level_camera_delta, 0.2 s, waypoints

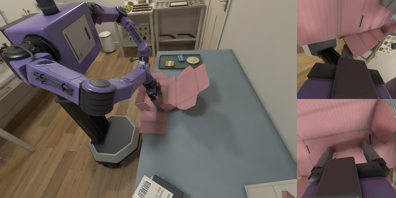R 3 604 552, 35 94 -4, -12 0 -99, 94. L -105 612 755, -15 71 -69, -15 -70 -69, 0. Base. Camera 623, -7 73 68, 99 10 0

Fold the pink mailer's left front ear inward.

R500510499501500501500 L536479502501500500500 B501500500
